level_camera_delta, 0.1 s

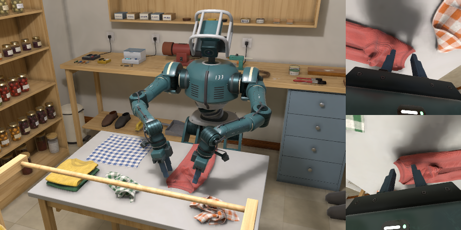R -40 798 1178, 25 96 -9, 32 1 95, 40. L 82 801 1134, -24 97 8, -32 0 -95, 39. Base. Camera 1661, -1 41 91, 100 2 0

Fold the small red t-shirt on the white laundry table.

R497522490499500499500 L489522486501500502500 B500500500
